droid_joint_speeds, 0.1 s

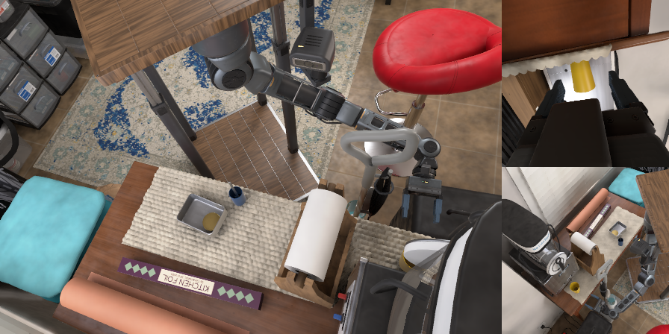R joints 99 -41 -118 57 62 70 96, 838 337 39, 76 -62 -18, 63 77 0, 81. Torso joints 345. Camera 980 -122 1129, -47 5 -88, 42 89 -17

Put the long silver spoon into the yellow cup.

[-0.56, -0.11, 0.16, 0.60, 0.62, 0.12, -0.68, 0.14, -0.001]
